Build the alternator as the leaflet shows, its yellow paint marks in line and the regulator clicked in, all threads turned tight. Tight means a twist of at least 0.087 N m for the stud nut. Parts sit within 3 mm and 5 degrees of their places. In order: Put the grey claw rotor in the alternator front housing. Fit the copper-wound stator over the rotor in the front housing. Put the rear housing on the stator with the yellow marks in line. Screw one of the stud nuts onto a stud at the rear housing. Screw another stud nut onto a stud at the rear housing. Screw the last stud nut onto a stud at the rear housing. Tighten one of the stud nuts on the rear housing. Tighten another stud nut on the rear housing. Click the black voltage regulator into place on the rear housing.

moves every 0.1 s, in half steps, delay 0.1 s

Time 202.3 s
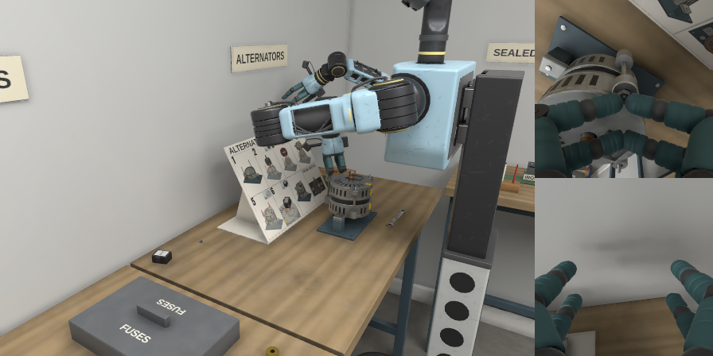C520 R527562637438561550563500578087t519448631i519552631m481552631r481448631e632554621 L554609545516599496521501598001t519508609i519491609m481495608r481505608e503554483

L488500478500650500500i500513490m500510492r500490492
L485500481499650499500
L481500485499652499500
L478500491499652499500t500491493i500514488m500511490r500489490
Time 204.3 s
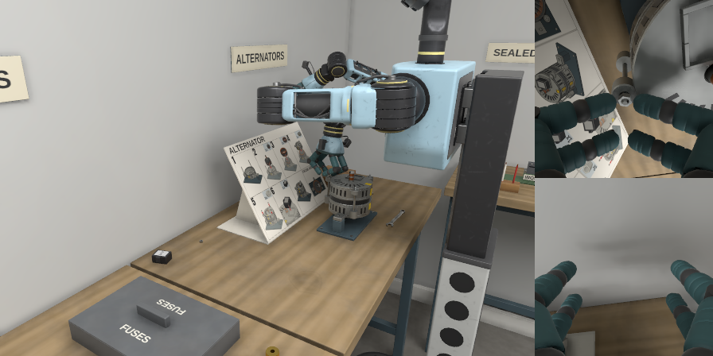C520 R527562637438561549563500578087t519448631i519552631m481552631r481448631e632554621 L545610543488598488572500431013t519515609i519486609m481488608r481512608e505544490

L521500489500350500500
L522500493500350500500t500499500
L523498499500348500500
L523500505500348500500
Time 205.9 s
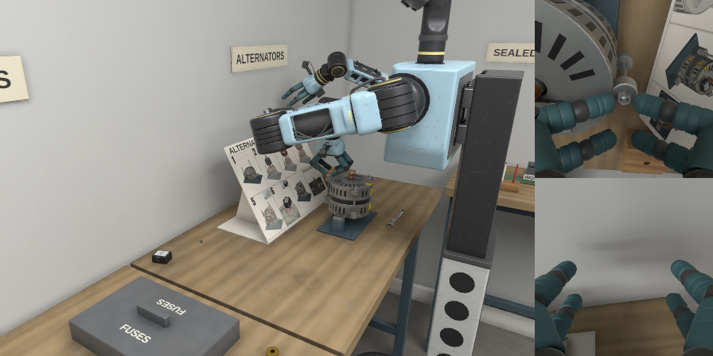C520 R527562637438561549563500578087t519448631i519552631m481552631r481448631e632554621 L550610551504599516403500523010t519514609i519487609m481487609r481513609e503559480

L483500498501376501500t500495500i500505500r500495500
L490500496501424501500t500495500i500505500m500505500r500495500
L497500497501466501500t500500501i500499500m500505500r500495500
L500500497t500501500i500499500r500495500
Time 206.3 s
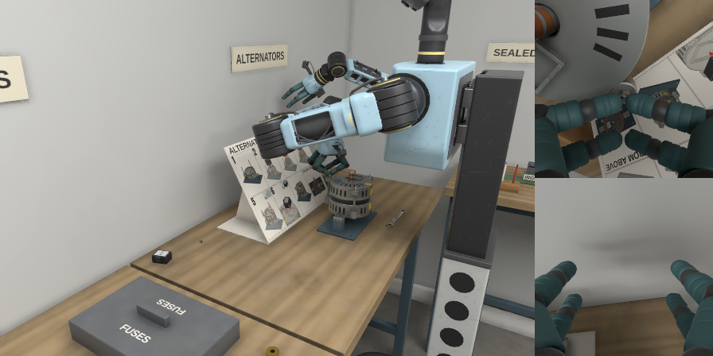C520 R527562637438561549563500578087t519448631i519552631m481552631r481448631e632554621 L547609551494598516405499469001t519509609i519491609m481493609r481507609e505561481

Lt500497498i500504498m500503498r500497498
Lt500496498i500505497r500497497
L503500497501508499500
L510500498500550500500i500505497m500503497r500497497
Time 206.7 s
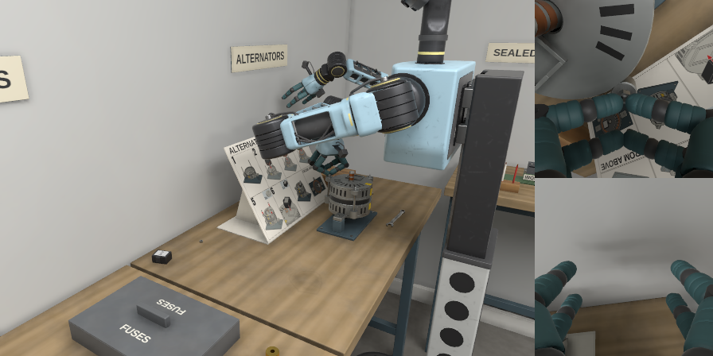C520 R527562637438561549563500578087t519448631i519552631m481552631r481448631e632554621 L547610551494598516405499469001t519509609i519491609m481494609r481506609e505561481

L517502499500598500500t500496498
L522502496500632500500t500496497i500506496m500504496r500496496
L524502492500646500500t500495497i500507496m500505497
L521502486500650500500
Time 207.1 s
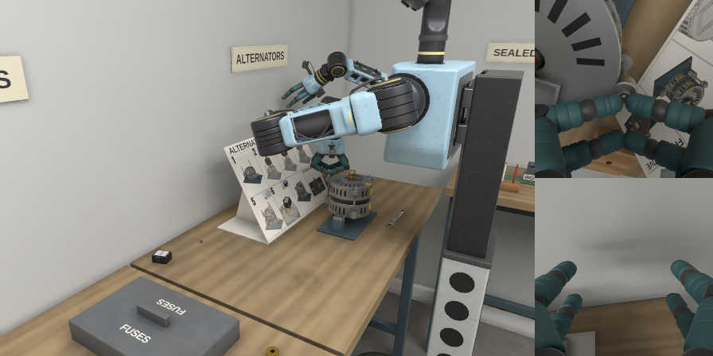C520 R527562637438561549563500578087t519448631i519552631m481552631r481448631e632554621 L550610551505599516406499533001t519509609i519491609m481494608r481506608e503558480

L519502482499652499500t500494496i500508495m500505496r500495496
L515502478499652499500
L510502477499652499500i500509494m500506495r500493495
L505502474501652499500t500494496i500510493m500507495
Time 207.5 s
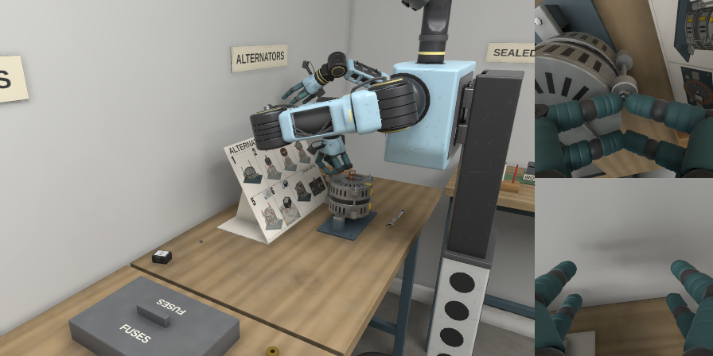C520 R527562637438561549563500578087t519448631i519552631m481552631r481448631e632554621 L553610548515599505466500594001t519508609i519491609m481494607r481506607e503555481

L502502474501652499500
L495502476499652499500t500493495i500511492m500508494r500492494
L491502478499652499500
L486502479499652499500t500492494i500512491m500509493r500491493
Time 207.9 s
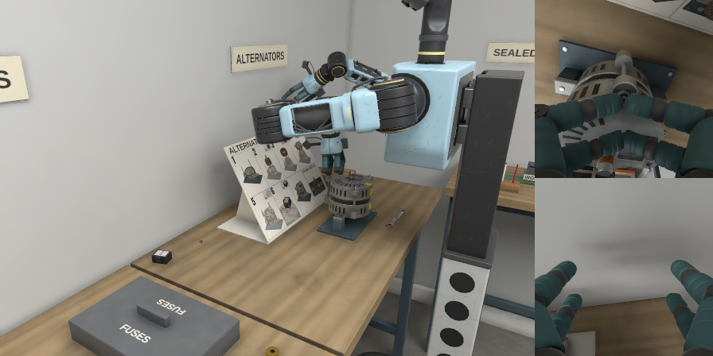C520 R527562637438561550563500578087t519448631i519552631m481552631r481448631e632554621 L553610543514599491552500586000t519508609i519491609m481495607r481505607e504552484

L482502484499652499500
L478502488499652499500i500513490m500510492r500490492
L477502492497652500500t500491494i500514489
L477502498499652501500t500491493m500511491r500489491
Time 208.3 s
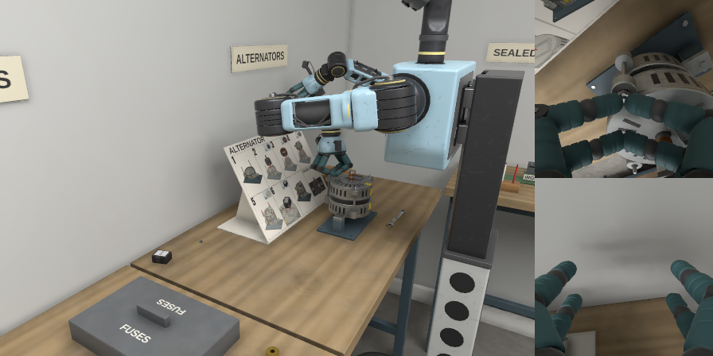C520 R527562637438561550563500578087t519448631i519552631m481552631r481448631e632554621 L549610541502599483599500514000t519508609i519492609m481495607r481505607e505549488

L478502504499652501500i500515488
L479502508499652501500t500490492i500515487m500512490r500488490
L482500513497652500500
L487502518497652500500i500516486m500512489r500487489
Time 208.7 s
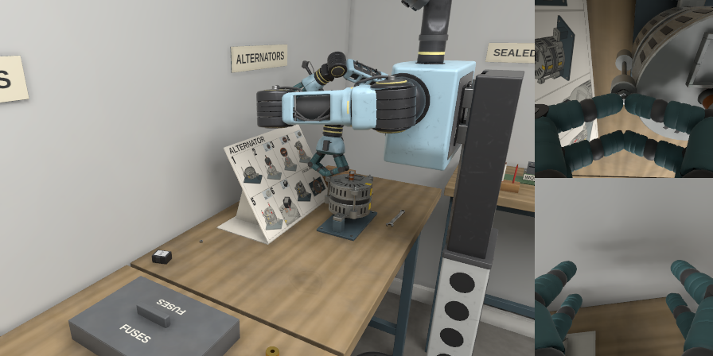C520 R527562637438561550563500578087t519448631i519552631m481552631r481448631e632554621 L545610542488598488573501432000t519508609i519492609m481495607r481505607e505545490

L490502520497652500500
L495502523499652501500
L501502520499636501500t500492494i500513490m500510492r500490492
L502502507500554500500t500497498i500505497m500503497r500496497
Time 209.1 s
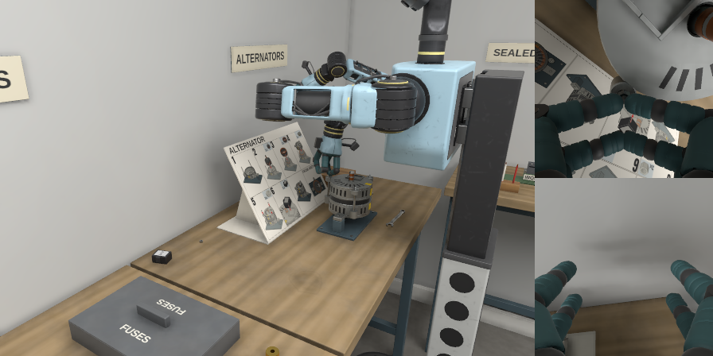C520 R527562637438561549563500578087t519448631i519552631m481552631r481448631e632554621 L544610546483598501495500400000t519508609i519492609m481495607r481505607e505541489

L502502491500458500500t500501500i500499500m500499500r500501500
L503502481501388501500t500503500i500496500m500497500r500503500
L508500477501358501500t500506500i500494500m500495500r500505500
L512500478501350501500t500507500i500494500m500494500r500507500
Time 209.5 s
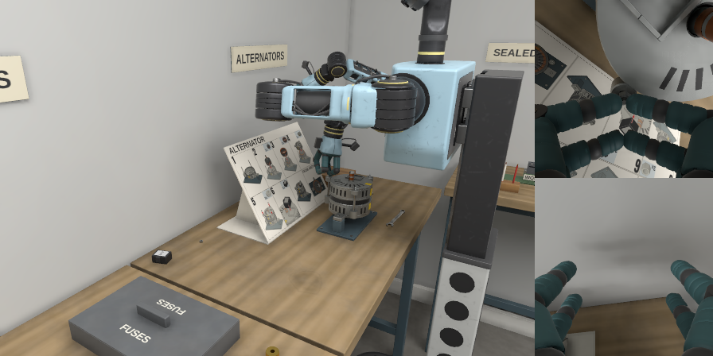C520 R527562637438561549563500578087t519448631i519552631m481552631r481448631e632554621 L544610544484599494535500406006t519511608i519489609m481492608r481508608e505542490

L515500478500348500500t500504501m500495501r500506501
L519500482500348500500i500499500m500496501
L521500486500348500500
L524500492500350500500t500499500
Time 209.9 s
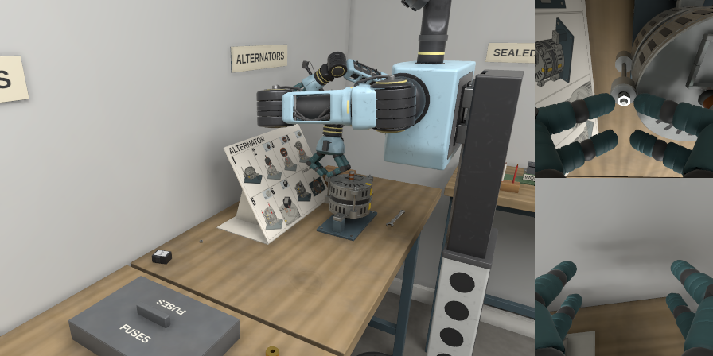C520 R527562637439561549563500578087t519448631i519552631m481552631r481448631e632554621 L547610542495599484595500469013t519515609i519486608m481487608r481514608e505547489

L522500496500350500500
L523498502500350500500
L520498508500348500500i500500501
L519500512500350500500
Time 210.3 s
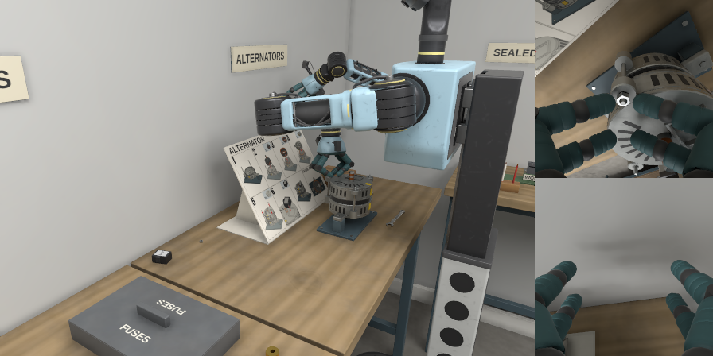C520 R527562637438561549563500578087t519448631i519552631m481552631r481448631e632554621 L551610542508598484590500544012t519514609i519486608m481486608r481514609e505550487

L516500515500350500500
L512500516500350500500e495526476
L506498520501348501500
L501500520500348500500
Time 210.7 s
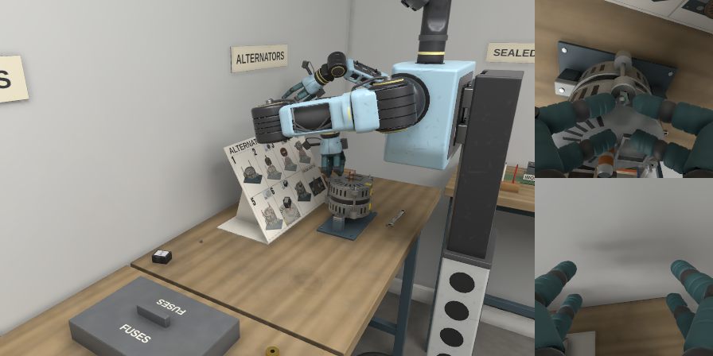C520 R527562637438561549563500578087t519448631i519552631m481552631r481448631e632554621 L554610546517599498511500599012t519514609i519486609m481486608r481514609e503554482

L495498520500348500500
L491500516501350499500
L486500515503350500500
L484500512501350501500
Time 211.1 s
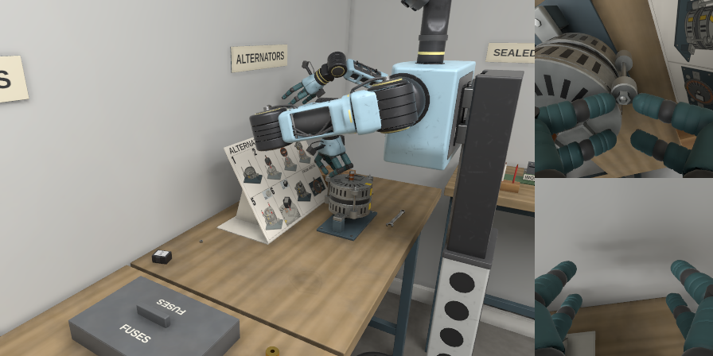C520 R527562637438561549563500578087t519448631i519552631m481552631r481448631e632554621 L552610549512599512430500571012t519514609i519486609m481486608r481514609e503557479

L481498509500348500500t500495500i500505500m500504501r500495501
L480498504503348500500
L479498499503356500500t500495500i500505500m500505500r500495500
L484500496501398501500t500495500i500505500m500505500r500495500
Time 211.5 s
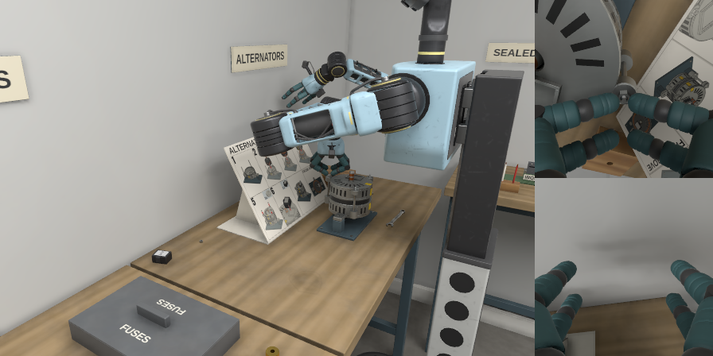C520 R527562637438561549563500578087t519448631i519552631m481552631r481448631e632554621 L549610551500599517400500501004t519510609i519489609m481489609r481510609e504559480

Lt500501500i500500499m500505500r500495500
L498502496500482500500t500501500i500499500m500505500
Lt500495497i500507496m500505496r500495496
Li500508496m500505495r500495495
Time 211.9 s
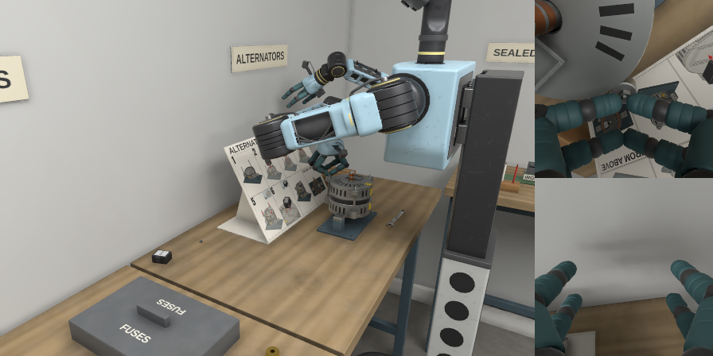C520 R527562637438561549563500578087t519448631i519552631m481552631r481448631e632554621 L547610551494599516405499468001t519509609i519491609m481494610r481506610e505561481

Lt500496499i500505498m500502497r500497497
L506500497500528500500t500496498i500505497m500503497r500497497
L514502499500574500500i500506496r500496497
L521502498500618500500t500495497i500507496m500504497
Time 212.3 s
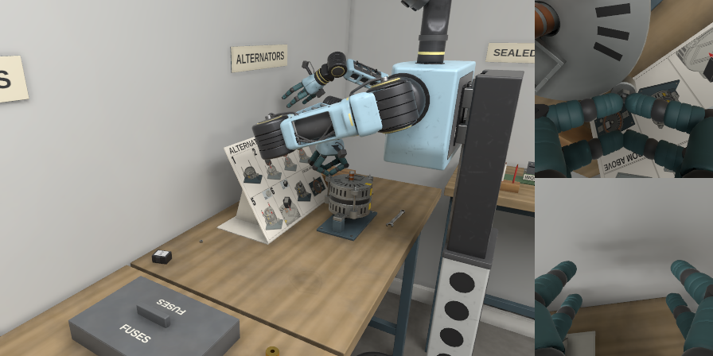C520 R527562637438561549563500578087t519448631i519552631m481552631r481448631e632554621 L547610551495599516403499475001t519508609i519491609m481494608r481506608e505561481

L524502495500642500500i500507495m500505496r500495496
L524502489500650500500
L521502484500652500500t500494496i500509494m500506496r500494495
L518502481499652499500
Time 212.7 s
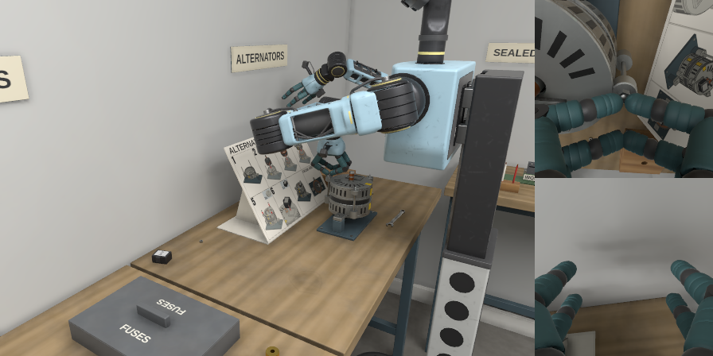C520 R527562637438561549563500578087t519448631i519552631m481552631r481448631e632554621 L551610550508599514415499552001t519508609i519491609m481494608r481505608e503558480

L513502477500654497500t500493495i500510493m500507495r500493495
L507502474500654497500
L503502473500654497500i500511492m500508494r500492494
L497502473499652499500
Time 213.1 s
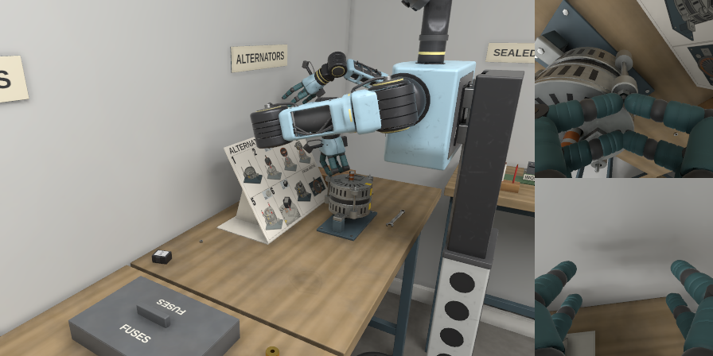C520 R527562637438561549563500578087t519448631i519552631m481552631r481448631e632554621 L554610547516599502487500599000t519508609i519491609m481494608r481505608e503555481

L493502475499652499500t500492495i500512491m500509493r500491493
L488502478499654499500
L484502482499654499500t500492494i500513490m500510492r500490492
L481502485499654499500i500514489
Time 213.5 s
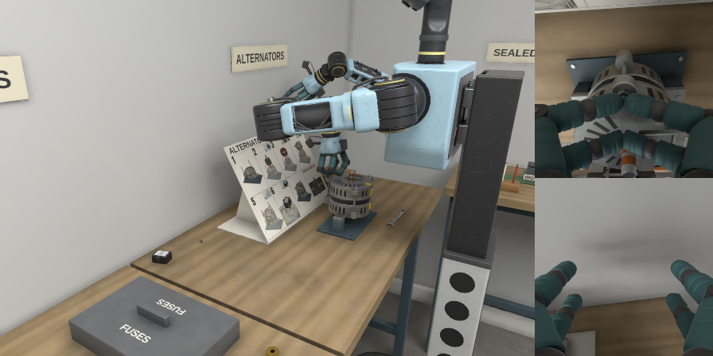C520 R527562637438561550563500578087t519448631i519552631m481552631r481448631e632554621 L552610542511599488569501572000t519508609i519491609m481494607r481505608e504552485

L478502491499652499500t500491493i500514488m500511491r500489491
L477502495499652499500
L477502501499654499500t500490492i500515487m500512490r500488490
L478502507497654500500
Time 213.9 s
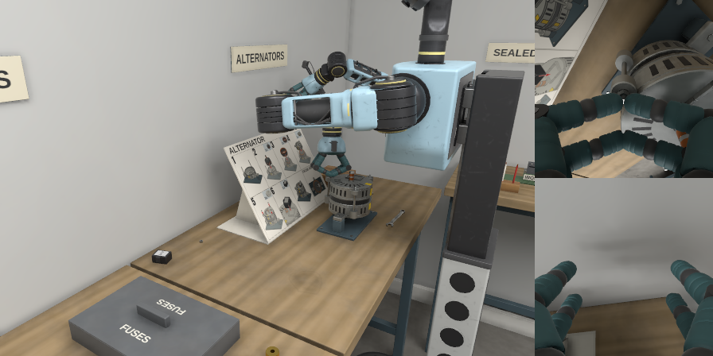C520 R527562637438561550563500578087t519448631i519552631m481552631r481448631e632554621 L548610541496599484598501481000t519508609i519491609m481495607r481505608e505547489

L481502512497654500500i500516486m500512489r500487489
L484502515497652500500
L488502519497652500500
L494502521499654501500
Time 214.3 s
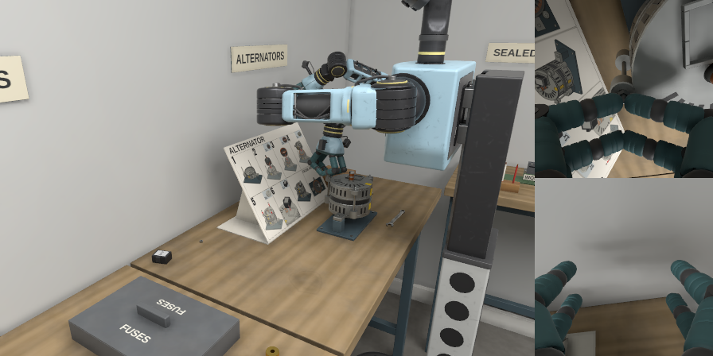C520 R527562637438561550563500578087t519448631i519552631m481552631r481448631e632554621 L544610543485598492547500412000t519508609i519491609m481495607r481505607e505543489

L498502523499654501500
Lt500494496i500509494m500507495r500493495
L503502500499508501500t500499500i500499500m500500501r500501500
L504502487500422500500t500502500i500498500m500498500r500502500
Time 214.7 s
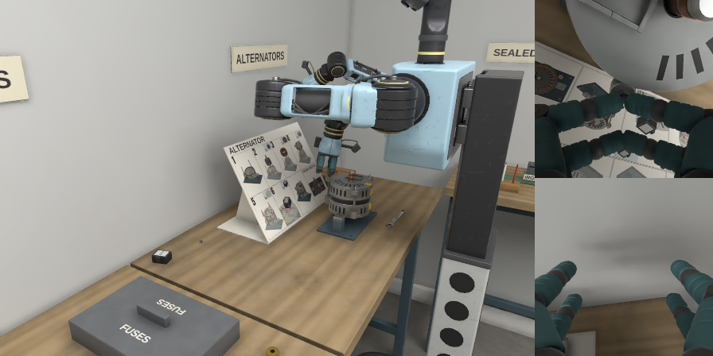C520 R527562637438561549563500578087t519448631i519552631m481552631r481448631e632554621 L544610546482598502489500401000t519508609i519491609m481494608r481505608e504540489

L505502480500374500500t500505500i500495500m500496499r500504499
L509502478500358500500t500507500i500493500m500494499r500507499
L512500478500356500500t500507500i500496500m500494500r500506500
L516498479501354501500t500503500m500495501r500505501
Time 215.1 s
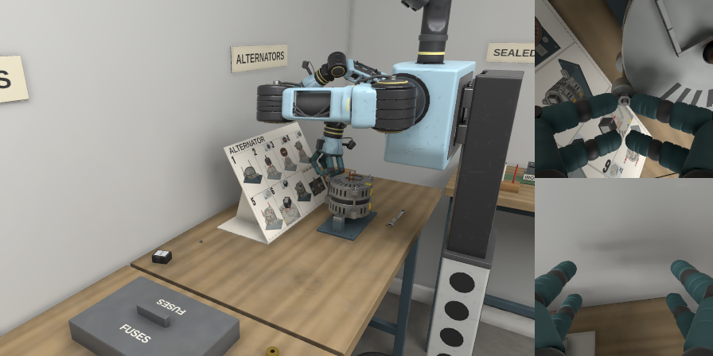C520 R527562637439561549563500578087t519448631i519552631m481552631r481448631e632554621 L544610544485598491552500415011t519514609i519487609m481490607r481510608e505543490

L519500482501354501500
L522500488500354500500t500499500
L522500493500354500500m500499501r500501501
L523500499500356500500
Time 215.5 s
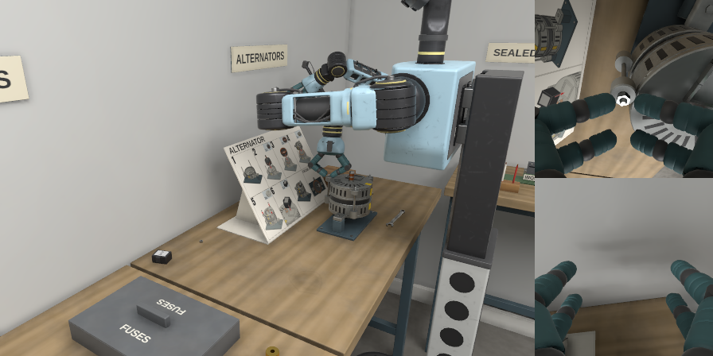C520 R527562637438561549563500578087t519448631i519552631m481552631r481448631e632554621 L548610541499598483600500495013t519515609i519486609m481486608r481514609e505548489

L521500503500356500500
L520500508501354501500
L517498511501354501500
L515498514500354500500
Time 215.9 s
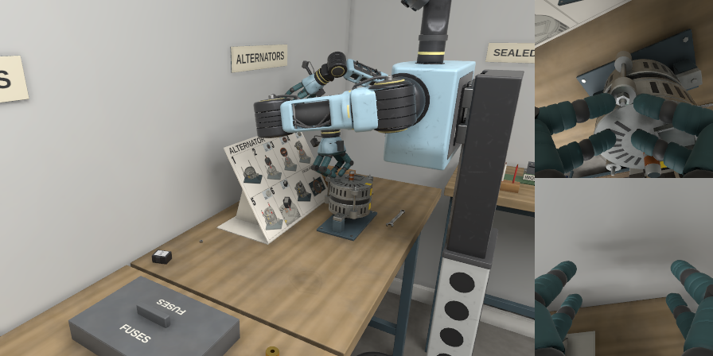C520 R527562637438561549563500578087t519448631i519552631m481552631r481448631e632554621 L552610543512599488569501572012t519515609i519486609m481486609r481514609e504551485

L512500516501354499500
L506500520501354499500
L502500518501356499500
L497500519500356500500t500495500i500505500m500505500r500495500e496520480
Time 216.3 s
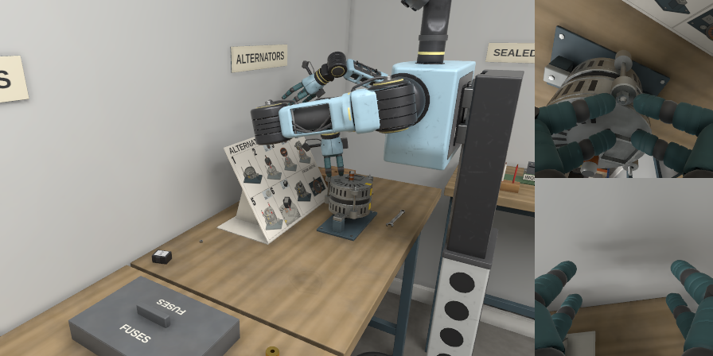C520 R527562637438561549563500578087t519448631i519552631m481552631r481448631e632554621 L554610546517599500501500600012t519515609i519486609m481486609r481514609e503554482

L492498517500354500500e499520486
L491498513500380500500t500495500i500505500m500505500r500495500
L493498507501426501500t500495500i500505500m500505500r500495500
Lt500495500i500499500m500505500r500495500
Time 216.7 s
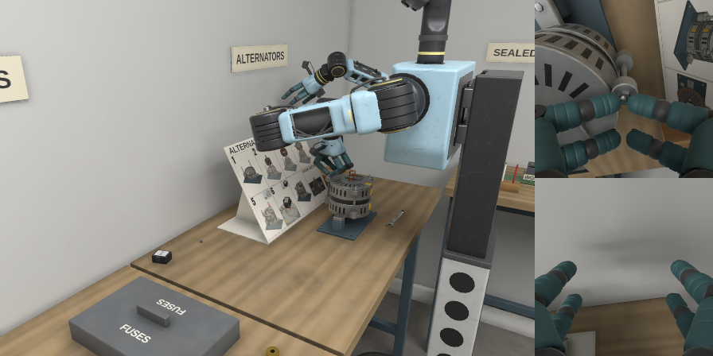C520 R527562637438561549563500578087t519448631i519552631m481552631r481448631e632554621 L552610549512599511431500572003t519510609i519490609m481490609r481509609e503557480

L500500500500490500500t500501500i500499500m500505500r500495500
Lt500497497i500506496m500505496r500495496
Lt500492494i500514491m500511490r500489490
L503500494500508500500t500489491i500518486m500515485r500485485
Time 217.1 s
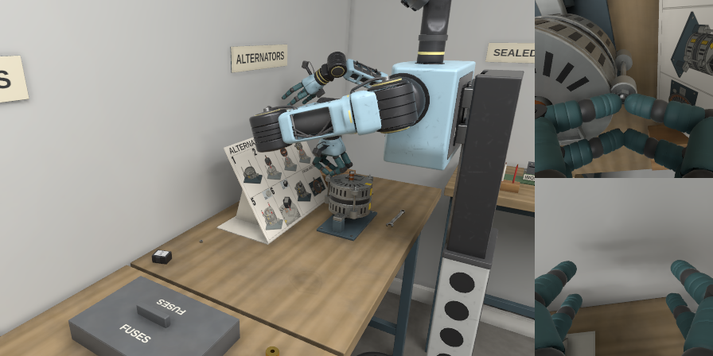C520 R527562637438561549563500578087t519448631i519552631m481552631r481448631e632554621 L552610550511599512425500566001t519508609i519491609m481494608r481505608e503557480

L507500490500548500500m500514487r500486487
L509502484500594500500
L509502478500628500500
L507502474500642500500
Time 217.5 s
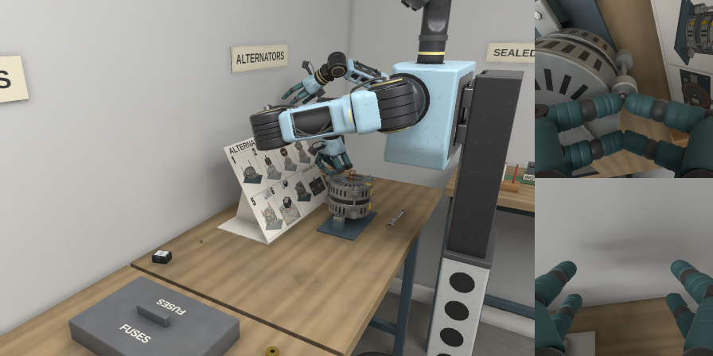C520 R527562637438561549563500578087t519448631i519552631m481552631r481448631e632554621 L553610549514599508450500587001t519508609i519491609m481495607r481505607e503556480

L503502473501646499500
L499502475500646497500
L492502476499646499500
L489502479499646499500
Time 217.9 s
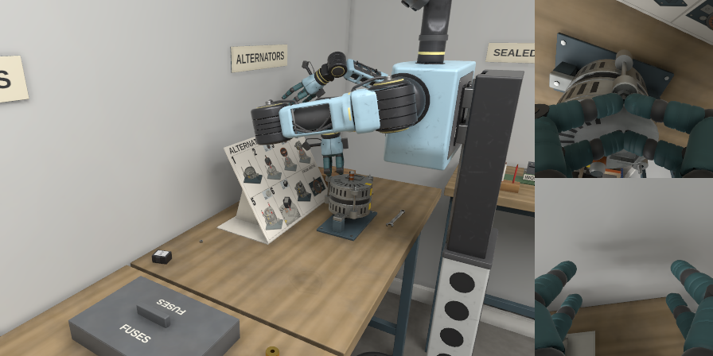C520 R527562637438561549563500578087t519448631i519552631m481552631r481448631e632554621 L553610544515599493542500591000t519508609i519492609m481495607r481505607e503553484

L485502481500646500500
L481502485499646499500
L480502490499646499500
L479502494497646500500
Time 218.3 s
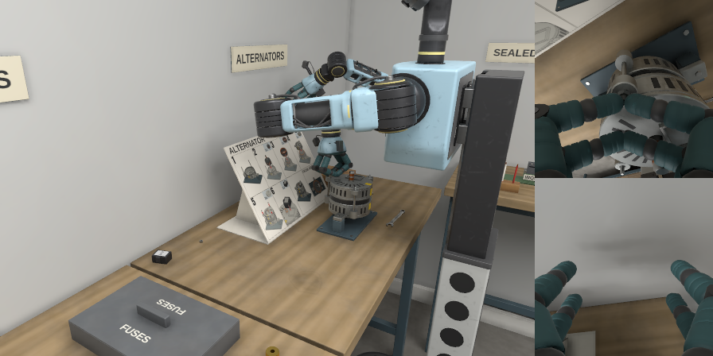C520 R527562637438561550563500578087t519448631i519552631m481552631r481448631e632554621 L550610541505599483596500528000t519508609i519492609m481495607r481505607e505550487

L479502499499646501500
L479502505499646501500
L482502511499646501500
L485502513497646500500
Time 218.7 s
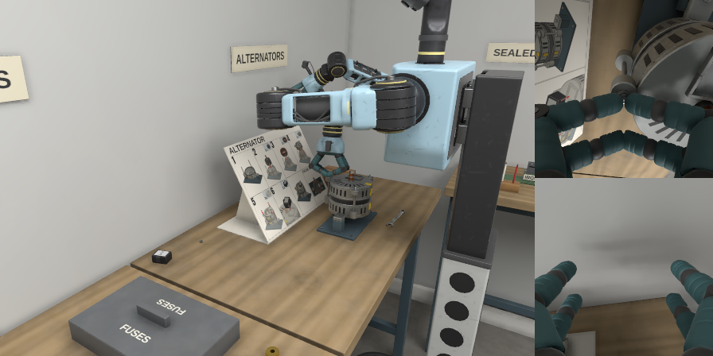C520 R527562637438561550563500578087t519448631i519552631m481552631r481448631e632554621 L546610542490598486584501446000t519508609i519492609m481495607r481505607e505545489

L489502517497648500500
L492502520499648501500
L498502520500648500500
L502502521500638500500
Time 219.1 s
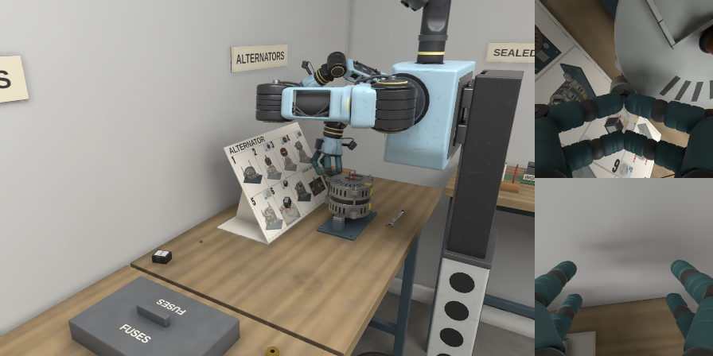C520 R527562637439561549563500578087t519448631i519552631m481552631r481448631e632554621 L544610545483598496524500403000t519508609i519492609m481495607r481505607e505542490

L503502514499598501500
hold
L504502501501520501500
hold
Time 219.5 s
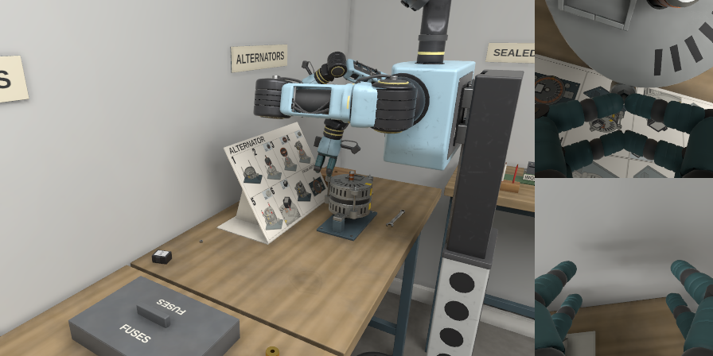C520 R527562637438561549563500578087t519448631i519552631m481552631r481448631e632554621 L544610547483598505470500404000t519508609i519492609m481495607r481505607e504540488

L503502497500502500500
hold
hold
hold
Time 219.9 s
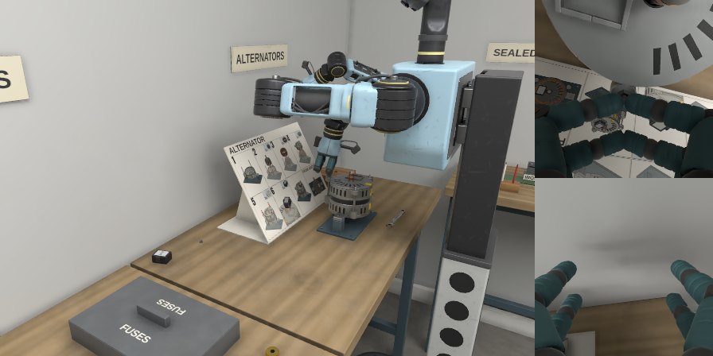C520 R527562637439561549563500578087t519448631i519552631m481552631r481448631e632554621 L544610547483599505469499405000t519508609i519492609m481495607r481505608e504539488

L503500497t500494496i500509494m500507495r500493495
L503496497t500501500i500501500m500501500r500501500
L503486497t500502500i500498500m500498500r500502500
L503468497501498501500t500505500i500495500m500496500r500504500
L503442494506496500500t500508500i500491500m500490500r500509500
L505418491510490498500t500507500r500509500
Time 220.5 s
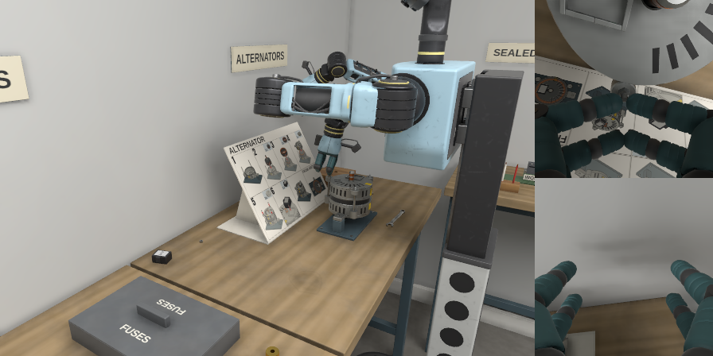C520 R527562637438561549563500578087t519448631i519552631m481552631r481448631e632554621 L544607547483598505470500405006t519512609i519489609m481492608r481508608e504537488

L510392480521474492500m500493500
L517376467533458487500m500496500
L518364457543446480500m500498501r500502501
L510366447547438478500
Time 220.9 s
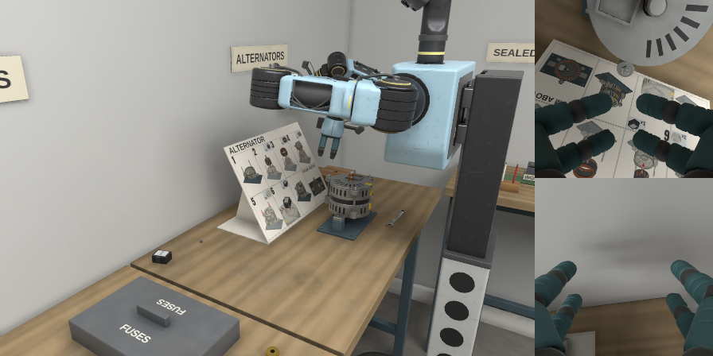C520 R527562637438561549563500578087t519448631i519552631m481552631r481448631e632554621 L546589545486598516486514402018t519517609i519483609m481484608r481516608e500530478

L480386436543434477500
L443416426533432479500
L408460423521438484500
L388498424508446491500
